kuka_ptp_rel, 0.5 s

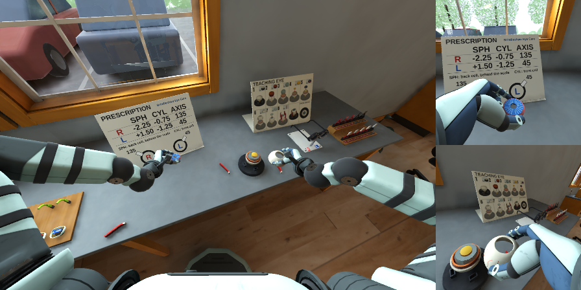R joints 104 75 70 133 47 43 7, 494 -258 151, 42 49 -76, 75 -66 0, 65, tips 13 4 105, 20 80 106, 5 82 105, -8 35 48. L joints 131 41 24 135 19 53 29, 501 184 147, 48 -55 -68, -76 -65 -1, 24, tips 13 -14 105, 12 -65 106, 5 -37 57, -8 -35 50. Torso joints 737. Base. Head 0 49. Camera 132 0 647, 66 0 -75, 0 -100 0

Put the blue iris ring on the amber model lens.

R: PTP_REL {A1 0.03, A2 0.02, A3 0.01, A4 0.07, A5 0.07, A6 0.03, A7 0.07}
R: GRIP(49.8)
L: PTP_REL {A1 -8.02, A2 -24.21, A3 14.76, A4 -7.39, A5 21.45, A6 -1.03, A7 30.44}
L: GRIP(9.6)
